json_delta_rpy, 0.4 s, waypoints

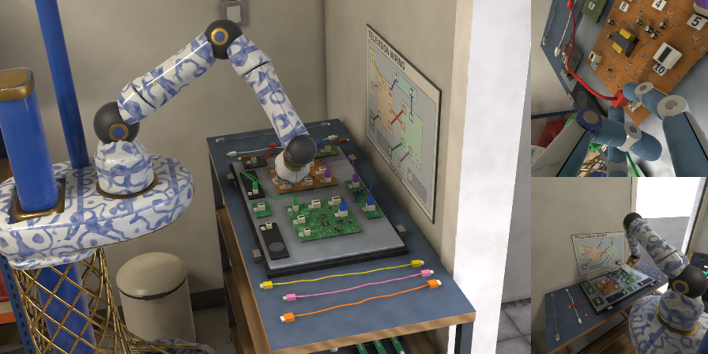R 484 2 80, 1 75 -66, 0 -66 -75, 23, tips 0 29 102, 15 4 150, -14 4 149. Base. Camera 116 -1710 1053, 15 86 -49, 98 -21 -6

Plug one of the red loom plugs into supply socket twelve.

{"arm": {"position": {"x": -1.3, "y": 1.2, "z": -4.9}, "grip": 0.06, "thumb": {"thumb_x": 0.0, "thumb_y": -0.5, "thumb_z": 0.8}, "index": {"index_x": -12.5, "index_y": -2.6, "index_z": -5.3}, "middle": {"middle_x": 13.2, "middle_y": -2.2, "middle_z": -5.2}}, "base": {"forward": 0.0, "left": 0.1, "turn_left": 0.0}}
